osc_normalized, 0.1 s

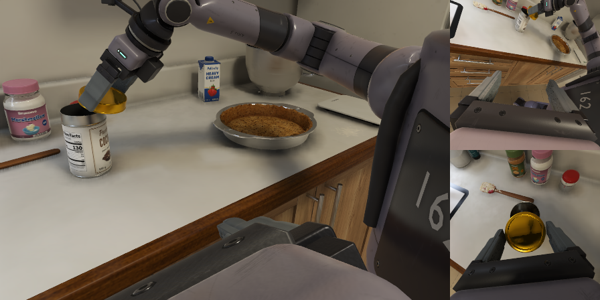R 518 -438 1078, 64 -13 -76, -19 -98 0, 84. L 309 44 1142, 23 -81 -54, -85 -44 30, 94. Camera 267 135 1261, 6 -90 -44, -100 -8 4

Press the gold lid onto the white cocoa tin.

[0.005, -0.002, 0.000, 0.000, 0.000, 0.000, -0.51, 0.000, 0.000, 0.000, 0.000, 0.000, 0.000, -1.00]
